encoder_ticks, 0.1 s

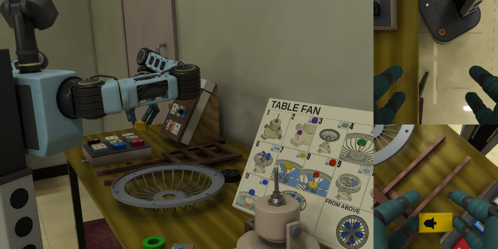R joints 93 38 -82 104 120 -116 -31, 348 -147 162, -47 -12 -88, -25 97 0, 36, tips 19 -26 131, 19 26 131, -19 28 131, -19 -28 131. L joints 131 94 -114 134 116 -101 16, 294 286 150, -13 -22 -97, -87 50 0, 78, tips 19 47 131, 19 -47 131, -19 -47 131, -19 47 131. Torso joints 598. Base. Camera -727 -1148 481, 78 58 -23, 59 -81 -6
3111,2483,1117,3228,3413,729,1699,36,19,-26,131,19,26,131,-19,28,131,-19,-28,131,3544,3113,755,3572,3364,902,2225,78,19,47,131,19,-47,131,-19,-47,131,-19,47,131,598,0,0,2048

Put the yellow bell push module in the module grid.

3176,2240,1024,3012,3350,722,1439,36,19,-26,131,19,27,131,-19,15,128,-19,-15,128,3544,3114,756,3572,3365,901,2224,78,19,47,131,19,-47,131,-19,-47,131,-19,46,131,597,0,0,2048
